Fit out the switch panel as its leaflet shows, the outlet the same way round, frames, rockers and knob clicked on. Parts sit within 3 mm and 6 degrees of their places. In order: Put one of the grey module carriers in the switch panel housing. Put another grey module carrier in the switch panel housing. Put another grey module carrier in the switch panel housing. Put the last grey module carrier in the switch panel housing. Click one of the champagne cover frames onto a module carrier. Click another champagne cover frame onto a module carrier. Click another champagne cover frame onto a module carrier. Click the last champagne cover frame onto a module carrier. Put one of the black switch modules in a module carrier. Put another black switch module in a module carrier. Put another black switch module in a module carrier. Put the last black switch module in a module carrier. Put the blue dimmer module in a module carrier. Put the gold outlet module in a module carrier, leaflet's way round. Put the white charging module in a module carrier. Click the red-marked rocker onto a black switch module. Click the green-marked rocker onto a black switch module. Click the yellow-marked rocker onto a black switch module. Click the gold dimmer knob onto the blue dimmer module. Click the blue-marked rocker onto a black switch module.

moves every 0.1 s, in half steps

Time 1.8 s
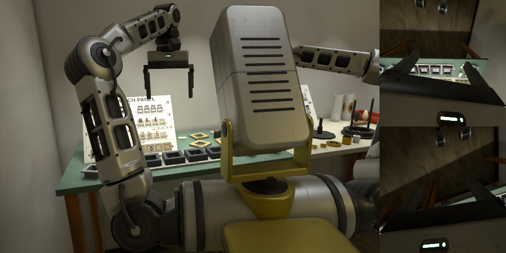C514 R561551418500600500400500493110e624511386 L486526426500600500400500493110e456501368

hold
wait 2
R500502500e504492502 L500502500e494490498
Re506486502 Le490484495
Re506484502 Le490482495
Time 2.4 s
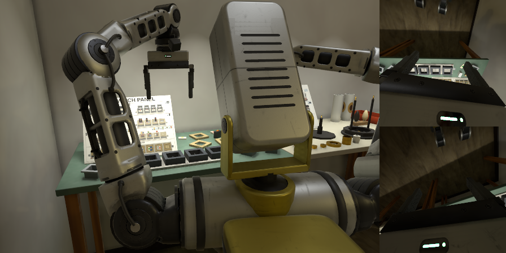C514 R561551418500600500400500493110e624510386 L486526426500600500400500493110e455499367

Re506484504 Le490480495
Re506480504 Le488476495
Re506476504 Le486472497
Re508474507 Le486470497
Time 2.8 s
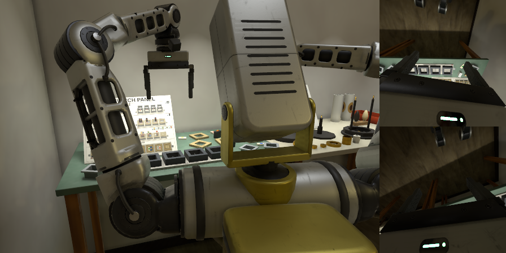C514 R561551418500600500400500493110e626505387 L486526426500600500400500493110e452494366

Re508472507 Le486468497
Re506470506 Le486466497
Re505470508 Le486466497
Re505470508 Le486466499
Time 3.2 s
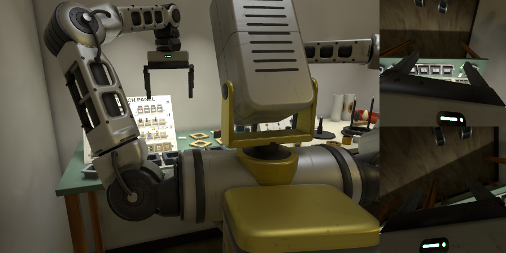C514 R561551418500600500400500493110e627499389 L486526426500600500400500493110e449486366

Re505470508 Le488466499
Re503470508 Le488466501
Re503470510 Le490466501
Re503468510 Le490466501
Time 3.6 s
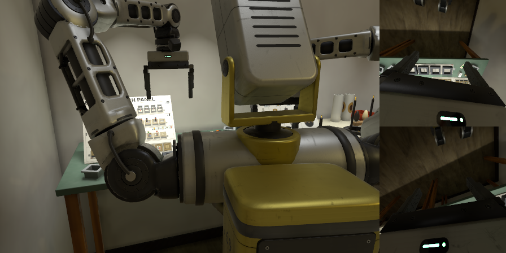C514 R561551418500600500400500493110e628492391 L486526426500600500400500493110e447479366

Re501468510 Le490464503
Re501468510 Le492464503
Re499468510 Le492464503
Re499468512 Le494464506
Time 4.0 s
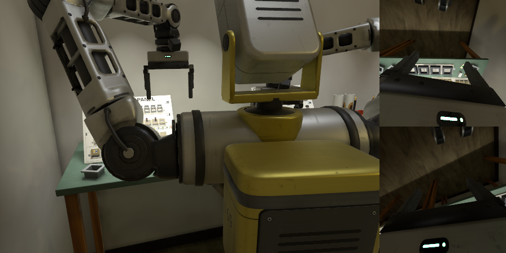C514 R561551418500600500400500493110e628485393 L486526426500600500400500493110e445471366

Re499468512 Le494464506
Re497472510 L500498500e496468506
R500498500e497478508 Le496476504
Re500482506 Le496482504
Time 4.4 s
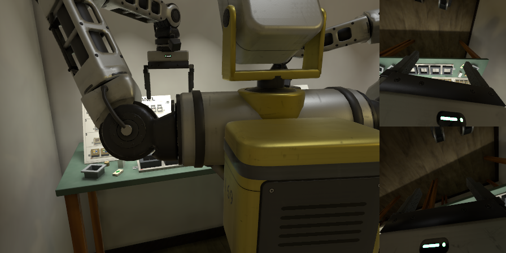C514 R561551418500600500400500493110e628479396 L486526426500600500400500493110e444464368

Re500486506 Le498486504
hold
Re500494502 L500498500e500492500
hold
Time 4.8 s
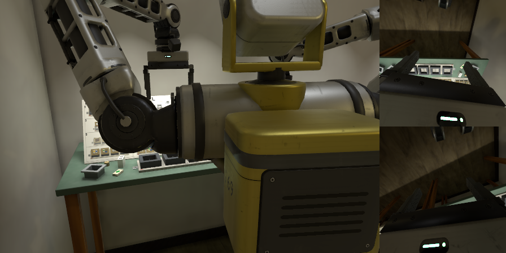C514 R561551418500600500400500493110e627477397 L486526426500600500400500493110e444462368

hold
L500500500
hold
hold
B502500500
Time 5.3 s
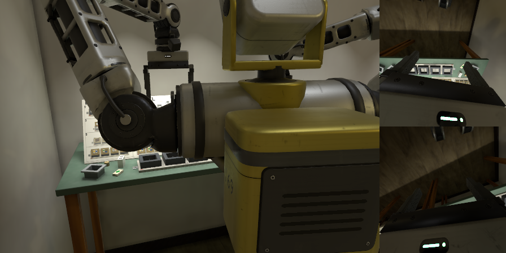C514 R561551418500600500400500493110e627477397 L486526426500600500400500493110e444461368

B508500499
B517500499
B527500498
B536500497
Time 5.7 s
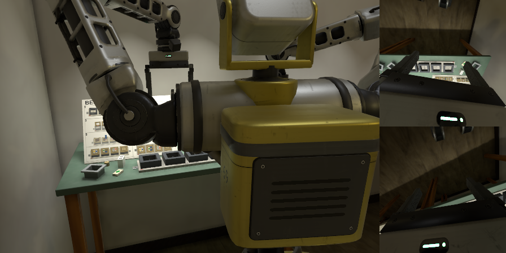C514 R561551427500600500400500493110e627477403 L485526435500600500400500493110e443461375

B544500497
B551500497
B557500496
B562500495
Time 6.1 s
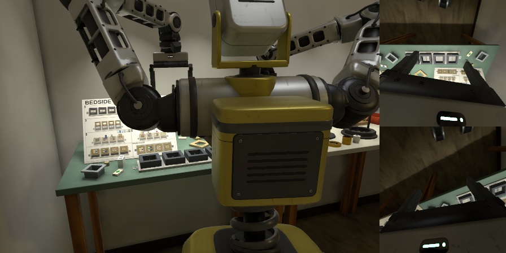C514 R560551450500600500400500495110e626477424 L485526459500600500400500494110e442461398

B565499495
B567499495
B567500495
B566500495
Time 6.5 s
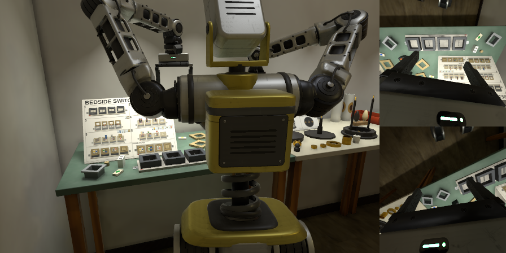C514 R560551480500600500400500496110e626477452 L485526490500600500400500496110e441461429

B564500496
B561500496
B556500496
B550500496
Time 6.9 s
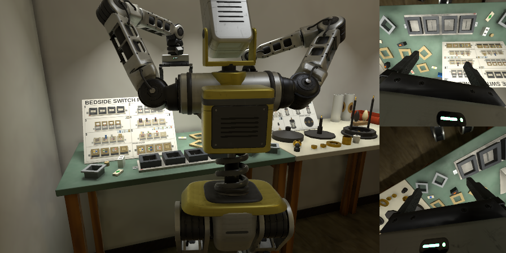C514 R560551503500600500400500497110e625477478 L485526514500600500400500497110e441461458

B543500497
B535499497
B526499498
B517500499
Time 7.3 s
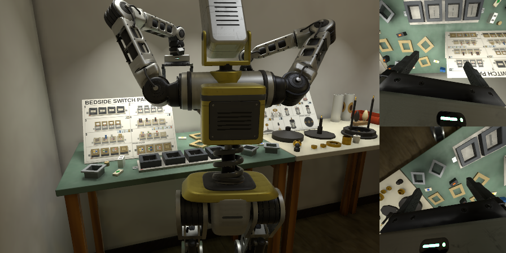C514 R561551519500600500400500498110e626477494 L486526530500600500400500498110e441461475

B508501500
hold
hold
hold
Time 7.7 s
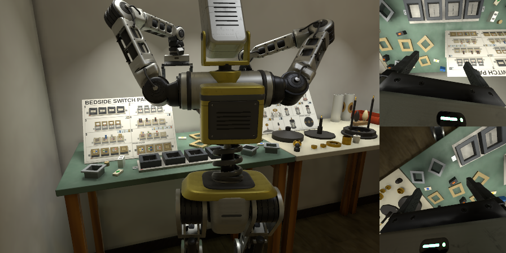C514 R561551520500600500400500498110e625477495 L486526532500600500400500498110e441461476

hold
hold
hold
R514500501500504500500 L492508493500508500500e480512503
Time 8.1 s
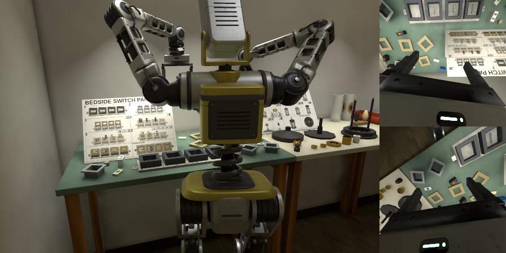C514 R561551521500600500400500498110e626477495 L485526532500600500400500499110e441461476

R532500504500508500500 L481520485500520500500e453530507
R558500508500512500500 L462538471500538500500e423554507
R581500512500518500500e571550465 L447556460500556500474e401582505
R597500515500522500500e581574462 L433568449500566500500e390612498
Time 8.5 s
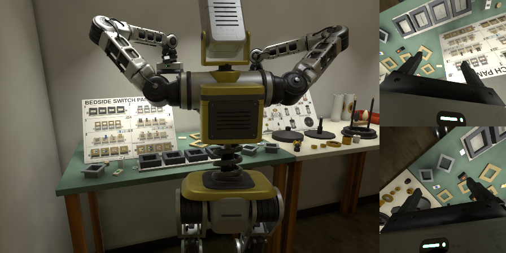C514 R575551523499600500400499510110e636483490 L476536525500600500405500532084e425473477

R601506515500524500500e575582459 L426576443500570500500e393638486
R587530512500520498500e559580466 L422580440500568500500e406646469
R567556511500516498474e542570477 L420580440500564502500e428636445
R546572507500510498500e527566490 L426574445500556502500
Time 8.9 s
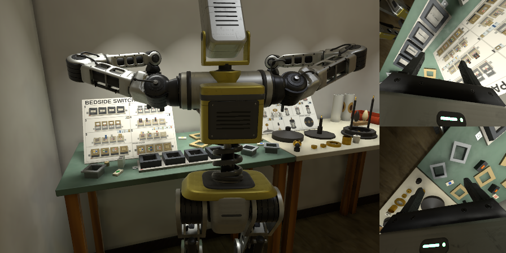C514 R591557526499600500403499523098e650500482 L461551513501600501429500570084e404504470

R530580504500506498500e516552497 L435564451498550502500
R518580503500504498500e510536501 L454548465498536502500
R510578501e506534504 L472530478498522502500
R506572500500502500500 L487512489
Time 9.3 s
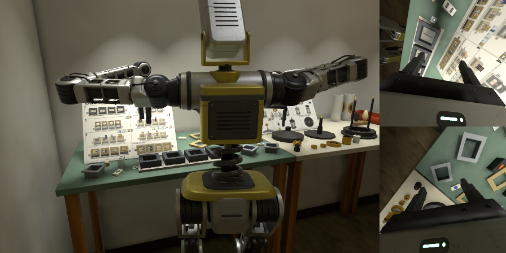C514 R596577526500600500403500526084e652510482 L450562505500600500452500588084e399521457

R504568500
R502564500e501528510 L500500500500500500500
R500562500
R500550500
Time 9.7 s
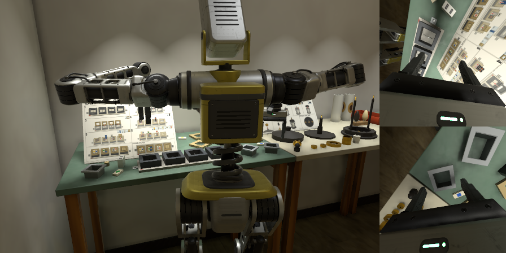C514 R597591526500600499404500526084e652515485 L450562504500600500452500588084e399522456

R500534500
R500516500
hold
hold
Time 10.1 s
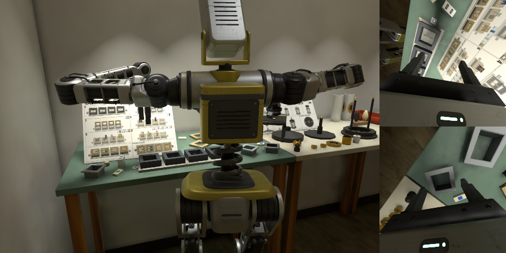C514 R597594526500600500404500526084e652517486 L450562504500600500452500588084e399522456

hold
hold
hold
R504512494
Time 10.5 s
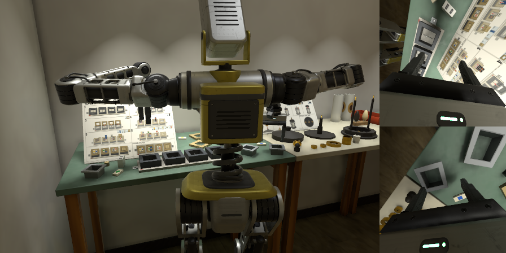C514 R597594526500600500404500526084e652517486 L450562504500600500452500588084e399522456

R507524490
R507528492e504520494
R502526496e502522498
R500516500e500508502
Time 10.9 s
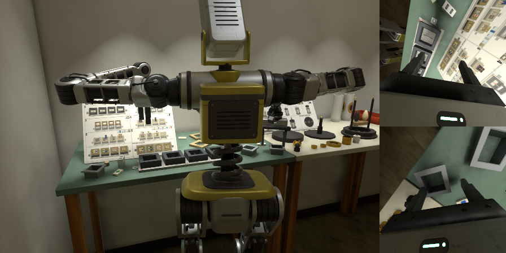C514 R598599525500600500404500527084e653520485 L450562504500600500452500588084e399522456

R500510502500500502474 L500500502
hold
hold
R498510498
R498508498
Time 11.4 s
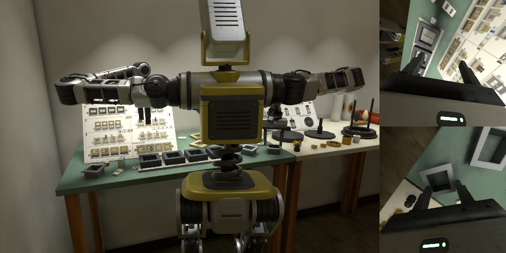C514 R598599525501600500404501527059e653520485 L450562504500600500452500588084e399522456

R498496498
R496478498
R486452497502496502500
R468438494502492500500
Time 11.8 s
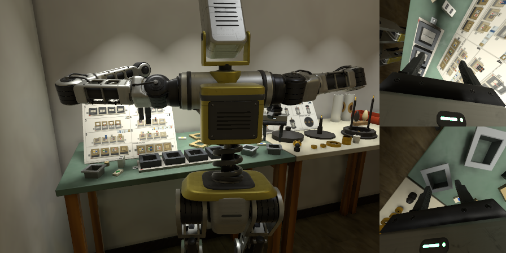C514 R596594525500600500403500525058e653519484 L450562505500600500452500588084e399522456

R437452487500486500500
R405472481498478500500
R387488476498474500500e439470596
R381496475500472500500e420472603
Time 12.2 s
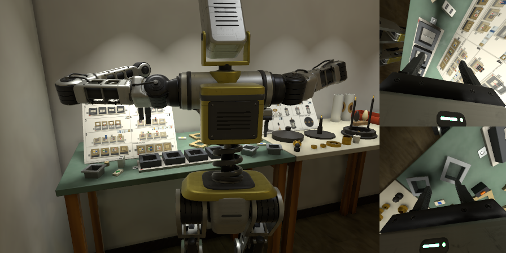C514 R574586520500600500400500508058e644513499 L450562505500600500452500588084e399522456

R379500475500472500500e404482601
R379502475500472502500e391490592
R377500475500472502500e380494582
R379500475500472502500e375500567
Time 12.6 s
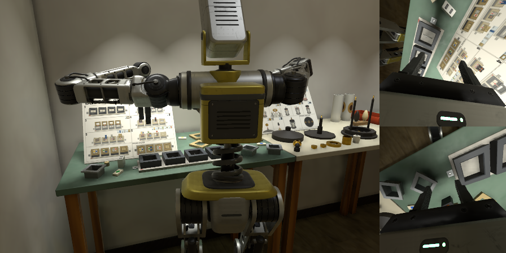C514 R548586514500600500401500486058e620510519 L450562505500600500452500588084e399522456

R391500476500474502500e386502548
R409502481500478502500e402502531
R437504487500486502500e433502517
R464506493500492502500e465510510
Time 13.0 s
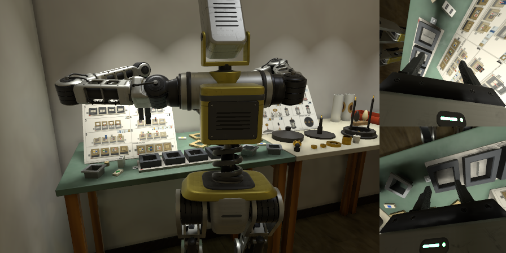C514 R531587510500600500404500473058e598510527 L450562505500600500452500588084e399522456

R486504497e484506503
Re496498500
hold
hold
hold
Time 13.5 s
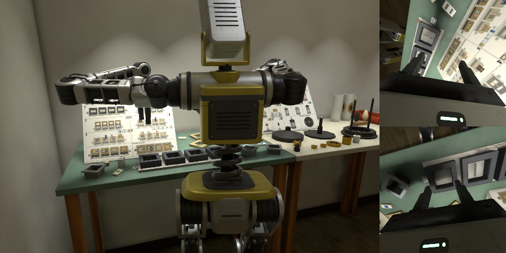C514 R530587510500600500404500472058e597511527 L450562505500600500452500588084e399522456

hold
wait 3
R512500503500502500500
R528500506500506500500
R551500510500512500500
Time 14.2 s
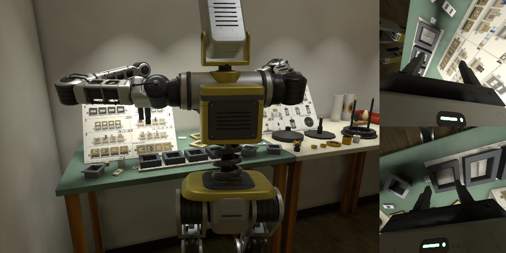C514 R532587510499600500403499474058e600511527 L450562505500600500452500588084e399522456

R573500511500516500500
R593500515500520500500
R605500518500524498526
R611500518500524498500
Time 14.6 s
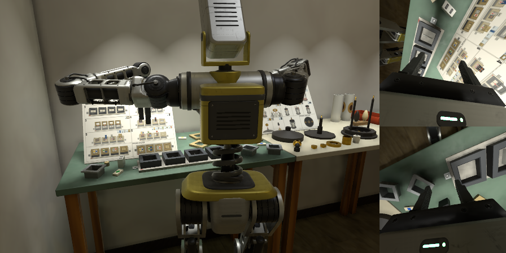C514 R549587513499600500401499486058e621511518 L450562505500600500452500588084e399522456

R613500518500524498500
R613500518500524498500e599506411
R611500518500524500500e589508400
R611502518500524500500
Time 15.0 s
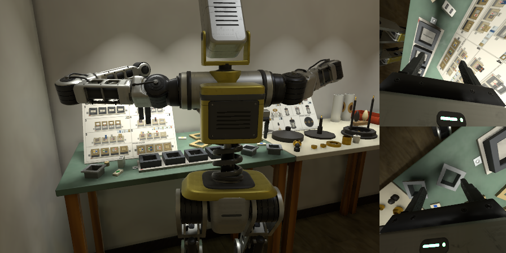C514 R577587518499600500400499507084e644513499 L450562505500600500452500588084e399522456

R607504518500524498500
R591514517500520498500
R569526513500516498500
R540530507
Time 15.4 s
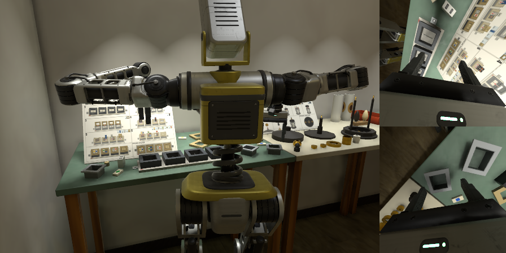C514 R597590521499600500403499523084e654519481 L450562504500600500452500588084e399522456

R516526503
R502514500
R500504500
hold
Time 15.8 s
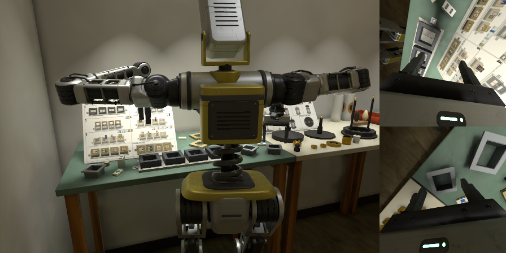C514 R598594522500600500403500523084e655520480 L450562505500600500452500588084e399522456

hold
hold
R500512500500502500500
R498526500
R500530500
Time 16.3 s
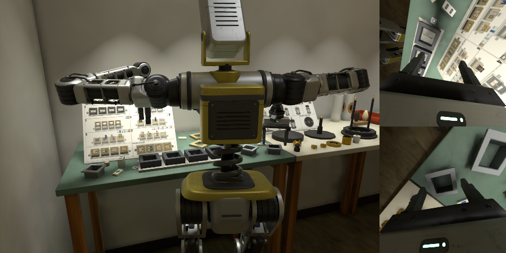C514 R598597522500600500403500524084e654521481 L450562505500600500452500588084e399522456

R500526500
R500516500
R500504500500500500474
hold
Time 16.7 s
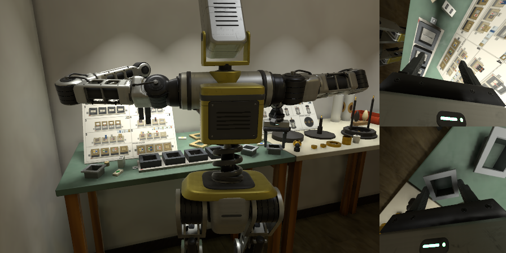C514 R598600522500600500403500524069e654521482 L450562505500600500452500588084e399522456

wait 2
R500498500
R500486500
R498470500
R486450499498496500500e498478504
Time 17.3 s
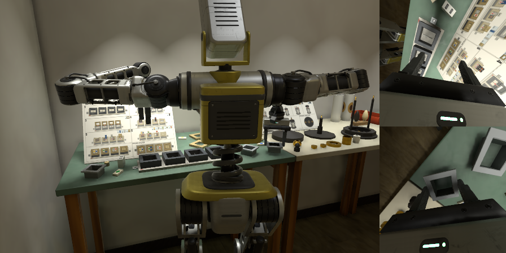C514 R598598522500600500403500524069e654521481 L450562505500600500452500588084e399522456

R468438496498492500500
R435452489500486500500
R403474485500480500500
R387488484500476500500e434470604
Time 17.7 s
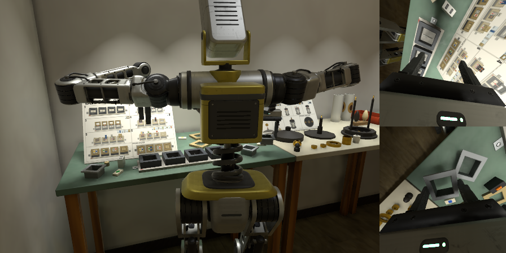C514 R585587520500600500401500514069e649515492 L450562504500600500452500588084e399522456

R381496481500474502500e416470606
R377500479500474502500
R377500479500474502500
R377500481500472502500
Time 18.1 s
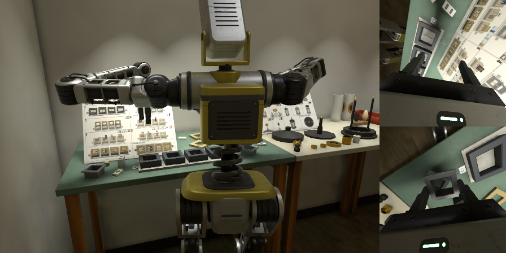C514 R558586515501600500400501494069e627510515 L450562505500600500452500588084e399522456

R379500483500474502500
R389502484500476502500e382500550
R405502485500480502500
R434504491500486502500
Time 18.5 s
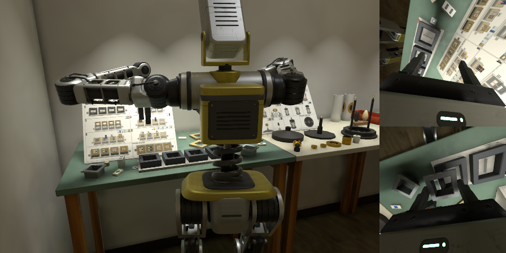C514 R534587511501600500403501476069e601510526 L450562505500600500452500588084e399522456

R464506495500492502500
R486504499
hold
hold
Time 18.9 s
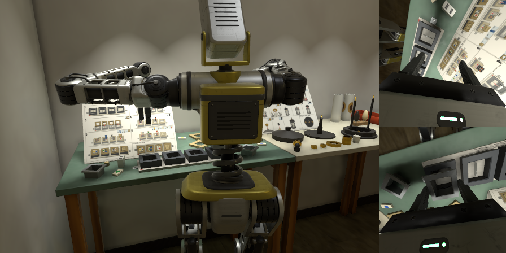C514 R529587510500600500404500472069e596511527 L450562505500600500452500588084e399522456

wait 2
R500502500
R500508498
R500510498
R500510498
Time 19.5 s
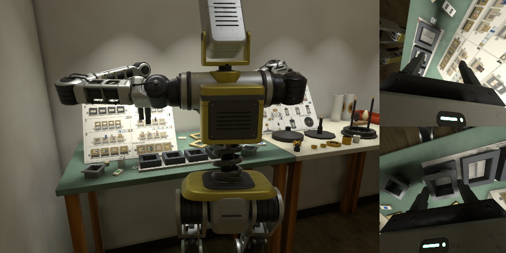C514 R529589510500600500404500472069e596512527 L450562505500600500452500588084e399522456

R500510498
R500512500
R500512500
R502510500
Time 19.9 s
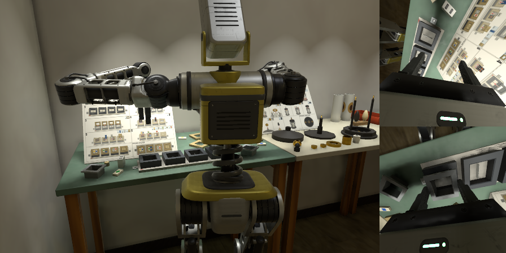C514 R529591510500600500404500472069e596514528 L450562505500600500452500588084e399522456

R502510500
R500512500
R500512500
R500510500
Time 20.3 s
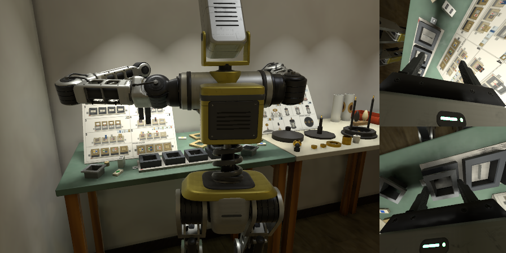C514 R530594510500600500404500472069e595515528 L450562505500600500452500588084e399522456

R500510500
R500512500
R500512500
R500510500
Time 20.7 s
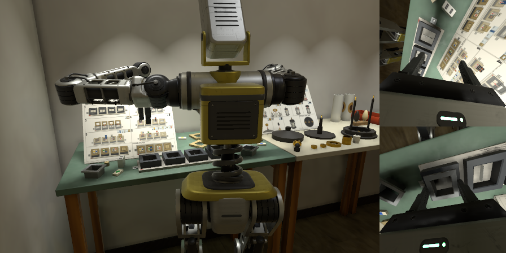C514 R530596510500600500404500472069e595517528 L450562505500600500452500588084e399522456

R500506500
hold
hold
R500500500500500498510
